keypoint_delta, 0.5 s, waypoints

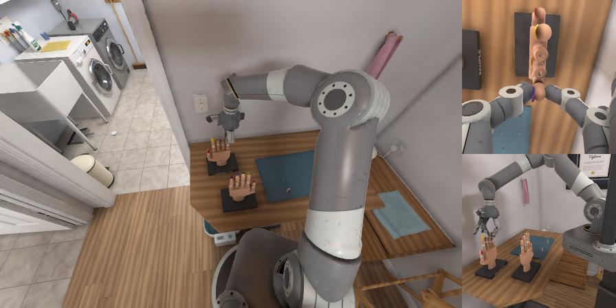R -18 634 563, -9 100 2, -20 -4 98, 12, tips 0 -19 175, 30 102 174, 0 16 177, -30 93 176. Base. Head 20 54. Camera 879, 0 81 59, 100 0 0

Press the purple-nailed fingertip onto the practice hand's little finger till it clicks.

R500515500497500512502501489t500520492i500506496m500469485r500502500 B500500500
